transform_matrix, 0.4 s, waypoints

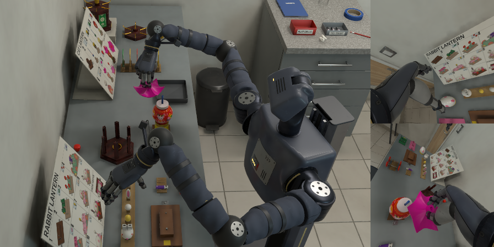R 351 -560 257, 0 0 -100, 64 76 0, 13, tips 15 32 124, 24 60 125, 6 60 125, -10 43 56, -22 41 51. L 610 20 342, 0 0 -100, -100 0 0, 96, tips 15 12 123, 21 -106 124, 4 -106 125, -13 -107 122, -28 -104 102. Base. Camera 804 872 1429, -30 -67 -68, -93 35 6
right matrix: -0.764 0.645 -0.002 0.351 0.645 0.764 0.000 -0.560 0.002 -0.001 -1.000 0.257; gripper: 0.013; thumb: 0.015 0.032 0.124; index: 0.024 0.060 0.125; middle: 0.006 0.060 0.125; ring: -0.010 0.043 0.056; little: -0.022 0.041 0.051
left matrix: 0.001 -1.000 -0.001 0.610 -1.000 -0.001 0.000 0.020 0.000 0.001 -1.000 0.342; gripper: 0.096; thumb: 0.015 0.012 0.123; index: 0.021 -0.106 0.124; middle: 0.004 -0.106 0.125; ring: -0.013 -0.107 0.122; little: -0.028 -0.104 0.102
base: 0.000 0.000 0.000

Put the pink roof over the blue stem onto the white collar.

right matrix: -0.786 0.619 0.013 0.307 0.619 0.786 -0.006 -0.521 -0.013 0.003 -1.000 0.255; gripper: 0.000; thumb: 0.016 0.041 0.121; index: 0.023 0.055 0.124; middle: 0.006 0.056 0.123; little: -0.021 0.041 0.051
